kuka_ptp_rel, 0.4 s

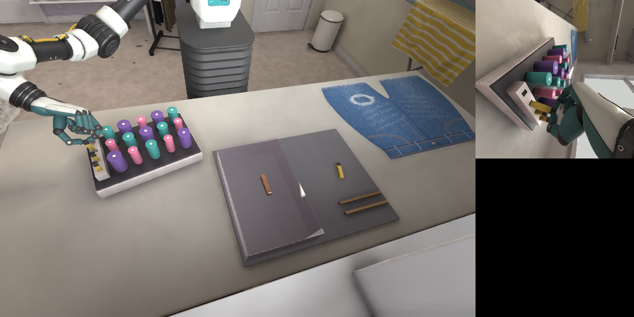R joints 55 48 60 87 -100 -127, 586 -479 129, 66 14 -74, -24 97 -3, 2, tips 18 34 106, 18 57 108, 6 45 63, -10 43 56, -22 42 51. Torso joints 226. Base. Camera 1042 -223 621, -54 21 -82, 27 96 8

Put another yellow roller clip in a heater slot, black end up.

PTP_REL {A1 -2.95, A2 0.91, A3 1.83, A4 3.47, A5 3.37, A6 -1.55}
GRIP(0.0)
